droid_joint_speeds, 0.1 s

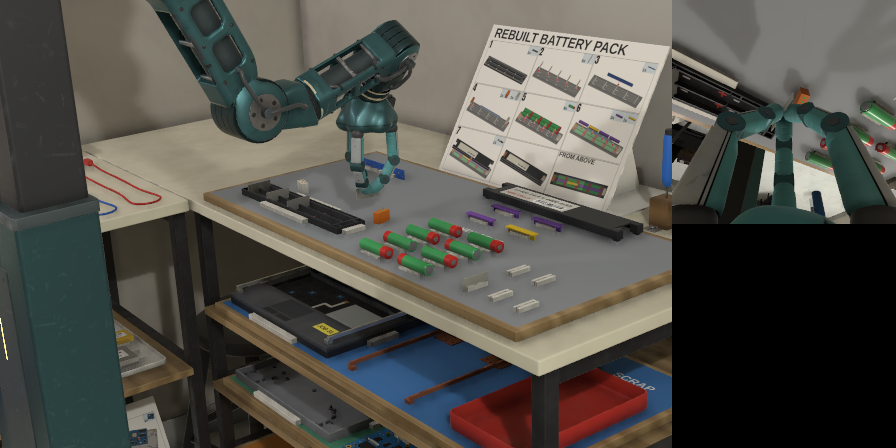R joints 1 19 90 41 -107 103, 469 60 76, -5 -1 -100, 0 -100 1, 1, tips 0 -10 153, 7 4 152, -7 4 152. Torso joints 777. Base. Camera -549 -1343 594, 53 79 -32, 81 -58 -6

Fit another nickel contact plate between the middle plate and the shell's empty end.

[-0.47, -0.51, 0.64, -0.16, 0.36, 0.35, 1.00, 0.000, 0.000, 0.000, 0.000, 0.000, 0.000, 0.000, 0.000, 0.000, 0.000, 0.000, 0.000, 0.00]
